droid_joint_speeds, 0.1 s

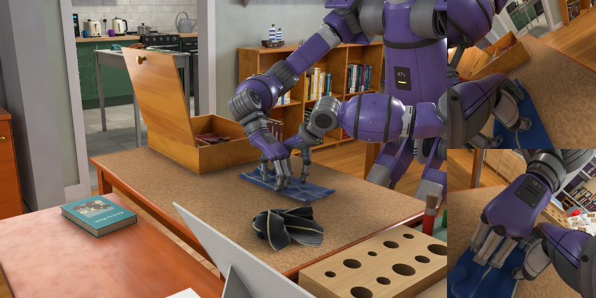R joints 70 20 -53 67 80 -72 -68, 513 -31 801, 0 0 -100, -10 100 0, 45, tips 15 17 124, 21 77 125, 4 76 125, -13 77 122. L joints 66 24 -65 91 67 -59 -34, 436 -38 801, 0 -1 -100, -9 100 -1, 45, tips 15 -17 124, 21 -77 126, 4 -77 126, -13 -77 121. Torso joints 454. Base. Camera 1250 804 1239, -54 -79 -30, -82 57 -1

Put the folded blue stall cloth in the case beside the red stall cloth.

[-0.01, 0.00, 0.00, -0.02, 0.00, 0.01, -0.02, 0.53, 0.000, 0.000, 0.000, 0.000, 0.000, 0.000, 0.000, 0.000, 0.000, 0.000, 0.000, 0.000, -0.01, -0.01, 0.00, -0.03, 0.00, 0.02, -0.03, 0.53, 0.000, 0.000, 0.000, 0.000, 0.000, 0.000, 0.000, 0.000, 0.000, 0.000, 0.000, 0.000, 0.000, 0.000, 0.000, 0.00]
